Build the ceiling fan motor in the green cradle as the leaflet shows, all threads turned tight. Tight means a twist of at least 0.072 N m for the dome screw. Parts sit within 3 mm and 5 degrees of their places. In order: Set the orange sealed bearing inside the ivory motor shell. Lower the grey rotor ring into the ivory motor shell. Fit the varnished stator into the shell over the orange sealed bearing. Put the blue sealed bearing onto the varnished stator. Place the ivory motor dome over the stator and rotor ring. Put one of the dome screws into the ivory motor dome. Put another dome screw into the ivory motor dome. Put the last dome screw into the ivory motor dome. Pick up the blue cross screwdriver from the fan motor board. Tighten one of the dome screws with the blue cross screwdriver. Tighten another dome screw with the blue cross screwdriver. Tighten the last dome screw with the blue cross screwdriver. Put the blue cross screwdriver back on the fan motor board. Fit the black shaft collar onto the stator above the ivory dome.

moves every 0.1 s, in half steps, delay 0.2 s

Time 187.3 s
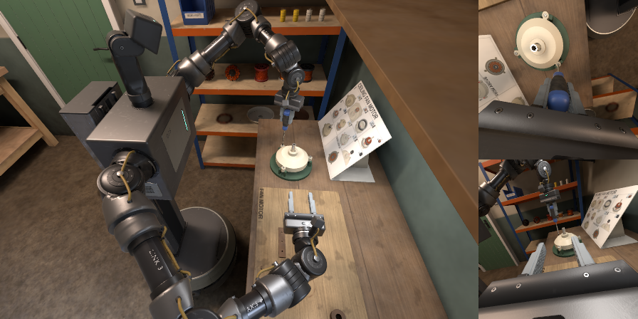C546 R545653360509501600600500491051e476634265 L547655457500600500419500558029e509566503

hold
hold
hold
hold
L500496500
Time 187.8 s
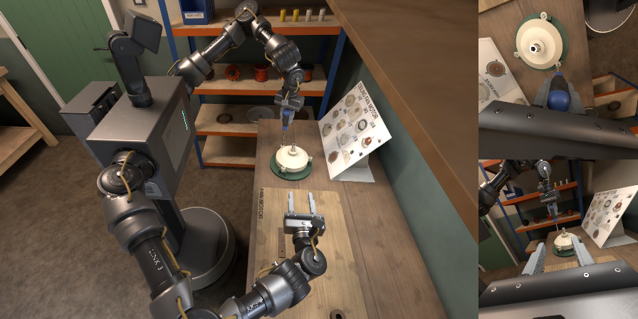C546 R545653360509501600600500491051e476634265 L547655457499600500418500557029e509566503

L500492500
L500484500500490500500
L502478501500472500500
L506474501500442500500
L511474500500414500500
L515478500502398501500
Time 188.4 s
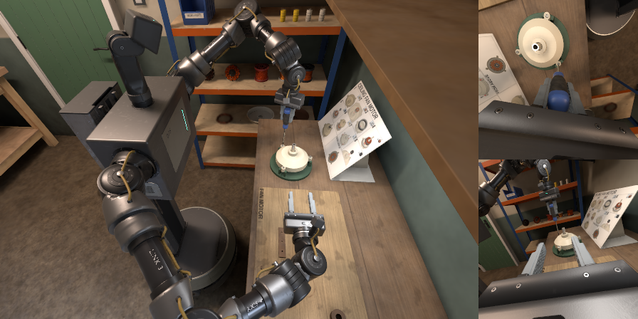C546 R545653360509501600600500491051e476634265 L547651457500600500411500546029e508565503

L518484499502392501500e502492486
L520488498501390498500e499488482
L522490499501388498500e504498486
L524492500501388498500e505498483
L526494500500388500500e508500482
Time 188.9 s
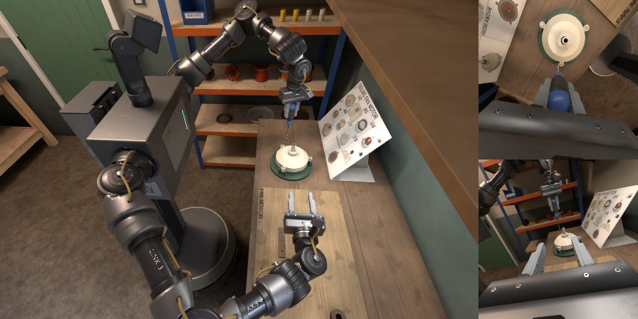C546 R545653360509501600600500491051e476634265 L552647457500600500410500456029e509564500

L525496498500388500500e508504482
L524498495501390498500e510502478
L525496493501388498500e510502476
L524496491500390500500e509502474
L524498489500388500500e511506474
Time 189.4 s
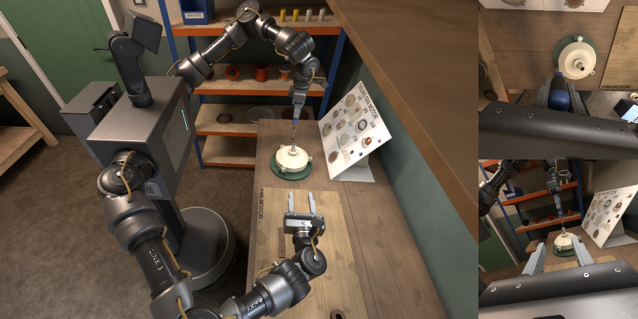C546 R545653360509501600600500491051e476633265 L558646456500600500489500401029e511564495

L524500489500390500500e510502472
L523500486500388500500e512506472
L522498485501390498500e510506472
L521498483501388498500e512510472
L519500482500390500500e508506471
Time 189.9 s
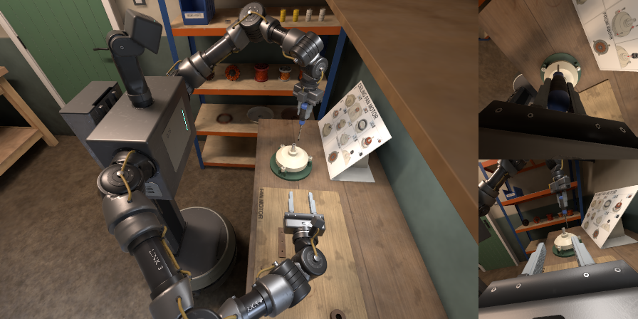C546 R545653360509501600600500491051e476634265 L565646453500600500578500438029e514566488

L517502481500390500500e508506471
L513502480500388500500e508506473
L510504476500388500500e507506475
L509504475500388500500e508510477
L505504474500388500500e505506478
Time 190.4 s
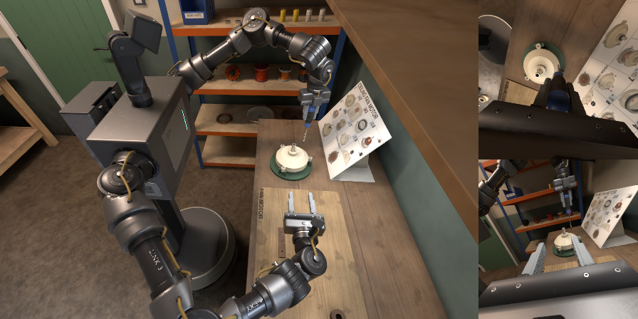C546 R545653360509501600600500491051e476634265 L569646448500600500595500532029e516568480

L502506475498388499500e504504482
L500506476500390500500e505506485
L499506478500396500500e507512488
L499504482500418500500e504506491
L498504488500444500500e501502494
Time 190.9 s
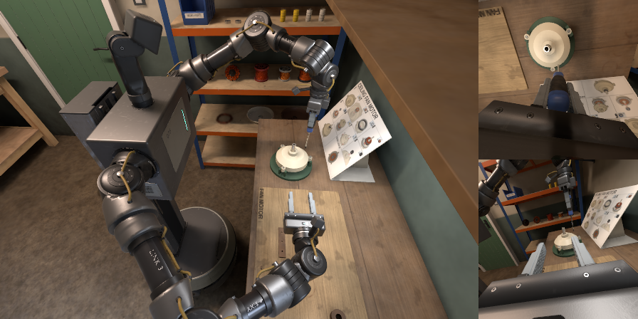C546 R545653360509501600600500491051e476633265 L570648441500600500524500597029e518570475

L498500495500470500500e499500497
hold
L498498499500498500500
hold
L500500500
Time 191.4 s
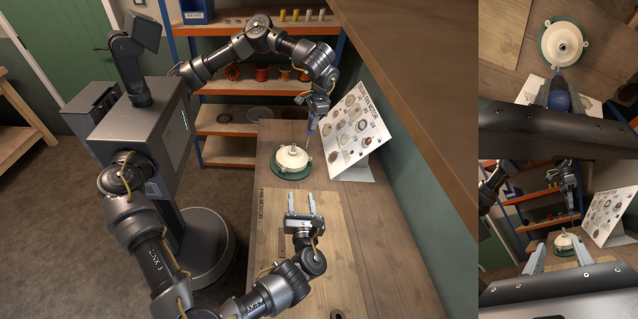C546 R545653360509501600600500491051e476634265 L570648439500600500489500599029e518570474

L504502500
L511506494
L520510489500498500500
L523512486500496500500
L523512486500494500500
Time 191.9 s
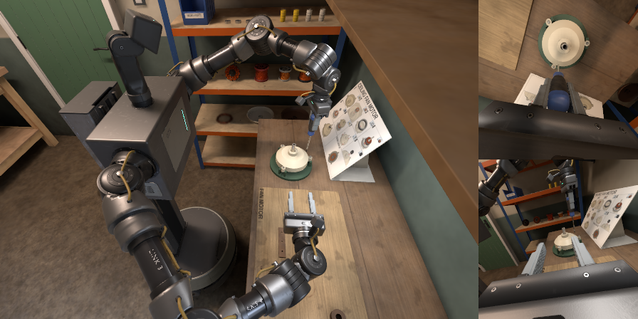C546 R545653360509501600600500491051e476634265 L572649438500600500489500599029e519572471

L517510490501490498500
L511506496501490498500
hold
hold
hold
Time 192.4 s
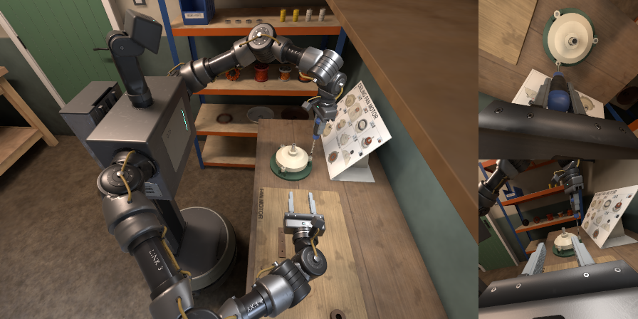C546 R545653360509501600600500491051e476634265 L576652436500600500482500598029e521575466

L499502497
L499506497
L499512497
L498512499
L500508500
L500504500
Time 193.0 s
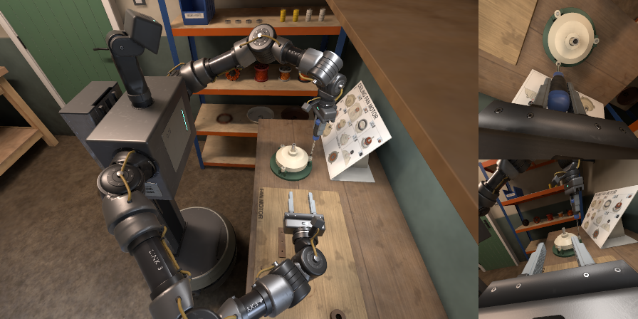C546 R545653360509501600600500491051e476634265 L576654436500600500482500598029e521576466

hold
hold
L500504500497544501500
L500504500497588501500e491480500
L500504500500612500500
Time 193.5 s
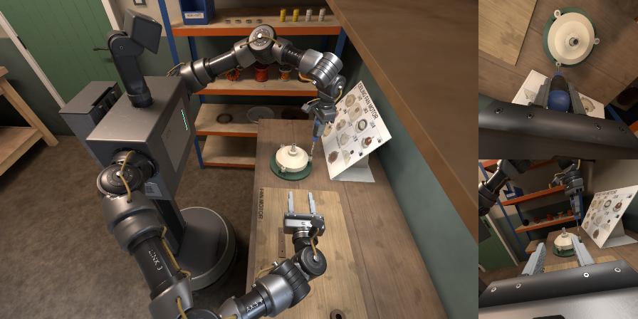C546 R545653360509501600600500491051e476634265 L576654436500600500492500600029e521576466

L498504499500614500500e498494499
L498502499500612500500
L500502500500612500500e502502501
L500502500500612500500
L498502499500610500500e503504499
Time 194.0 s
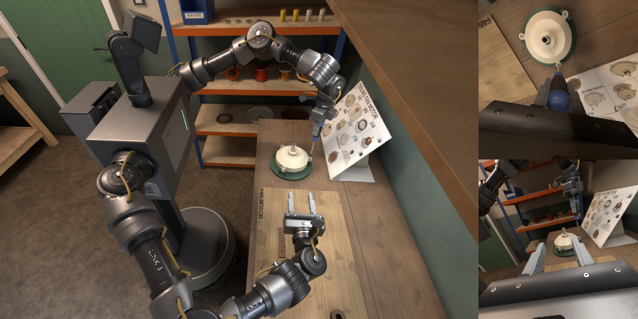C546 R545653360509501600600500491051e476634265 L576654436500600500580500560029e520573466

L498502499500612500500e504506502
L500502500499612502500
L500502500499612502500e499500502
L498502499500610500500e500502504
L497502501500610500500e502504505
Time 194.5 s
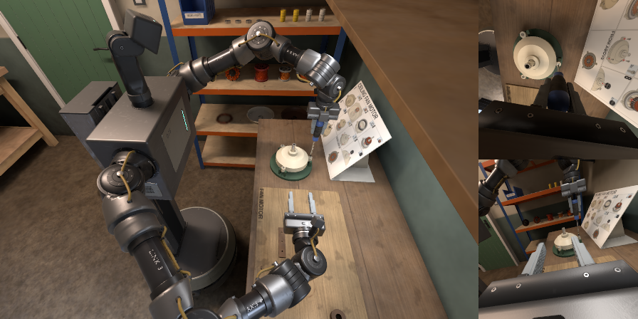C546 R545653360509501600600500491051e476633265 L576654436500600500594500465029e520573465

L497502501499612502500e500502504
L499502502499612502500
L499502502499612502500e501502503
L499502502500612500500e503506503
L499502502500612500500e503506503
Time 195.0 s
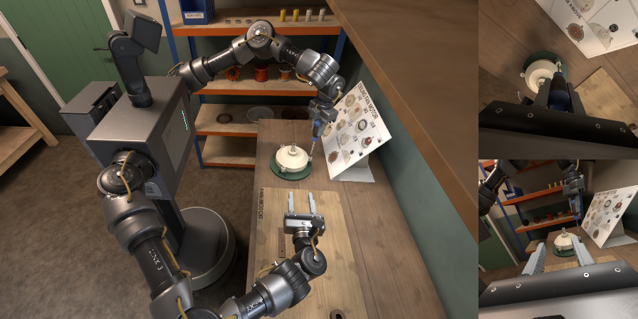C546 R545653360509501600600500491051e476633265 L575654436500600500522500402029e520573466

L499502502499610502500e501502503
L499502502499612502500e500498500
L499502502499612502500e502502501
L499502502500610500500e502502501
L499502502500610500500e504504500
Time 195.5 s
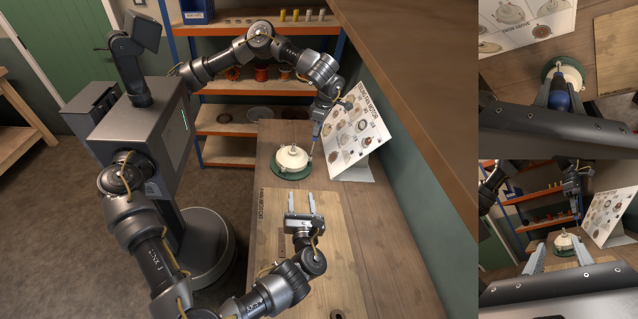C546 R545653360509501600600500491051e476633265 L575654436501600500429500430029e520573467

L501502503500612500500
L502502501501612503500e500504496
L502502501502602501500
L500496500502556501500
L499490502500498500500e502502501
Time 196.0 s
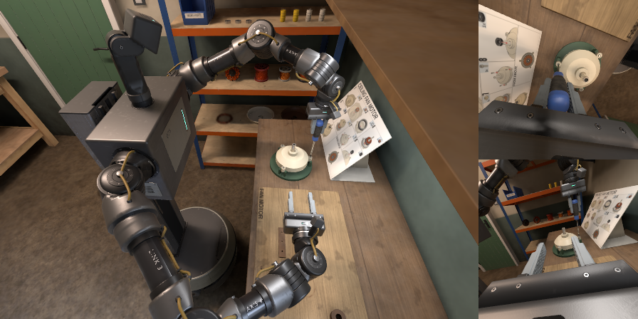C546 R545653360509501600600500491051e476634265 L576654436500600500402500520029e520573466

L499488502500442500500e506510501
L499494502500404500500e507514503
L497498501500386500500
L498498499500382500500e504510502
L498500499500384500500e501502498
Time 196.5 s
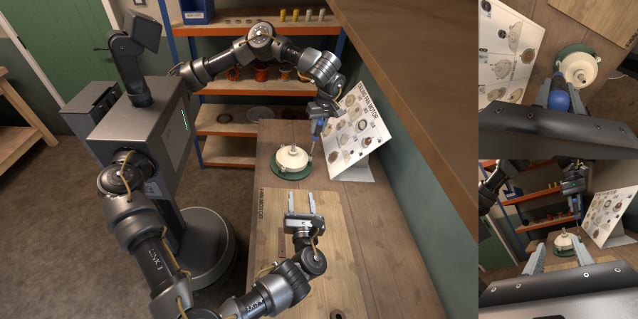C546 R545653360509501600600500491051e476633265 L576653436500600500405500469029e521575467

L498498499500384500500e497494497
L498498499500386500500e498498499
L498500499500384500500e501502498
L500500500500384500500e501502498
L501500498500384500500e501500498
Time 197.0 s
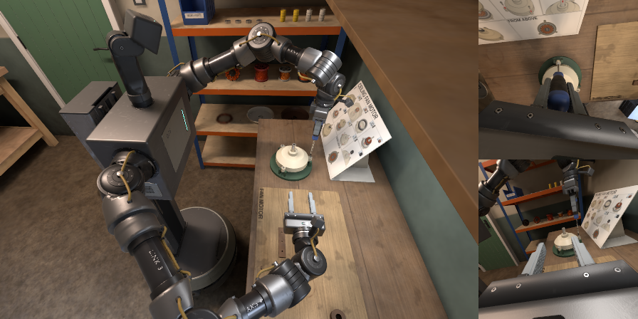C546 R545653360509501600600500491051e476634265 L575653436500600500479500402029e521575467

L499498497500384500500e499498497
L499498497500384500500e499500497
L500498500500384500500e499498497
L500500500500384500500e501500498
L500500500500386500500e501500498
